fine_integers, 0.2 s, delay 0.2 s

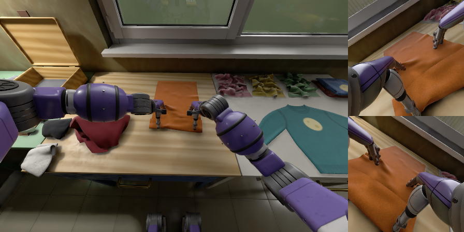R 531 -99 799, -2 10 -99, 100 5 -1, 96, tips 15 -18 121, 21 104 125, 4 114 124, -13 107 121. L 541 68 799, -3 -10 -99, -99 16 2, 96, tips 16 21 119, 21 -105 124, 4 -122 120, -12 -107 122. Base. Head 0 53. Camera 165 0 1293, 61 0 -79, 0 -100 0
53149,-9930,79919,-21060,-22160,-969,9600,1527,-1784,12095,2099,10437,12467,419,11399,12431,-1284,10654,12144,54053,6780,79852,19797,-23180,881,9600,1590,2087,11943,2124,-10504,12446,394,-12185,12026,-1221,-10714,12173,0,0,0,3,9189

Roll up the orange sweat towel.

52106,-9803,79938,-21091,-22213,-1058,9600,1503,-1186,12307,2096,10596,12455,419,10609,12550,-1274,10660,12115,52965,6776,79783,19834,-23233,955,9600,1564,1278,12334,2118,-10583,12448,395,-10757,12504,-1224,-10733,12206,0,17,0,4,9181
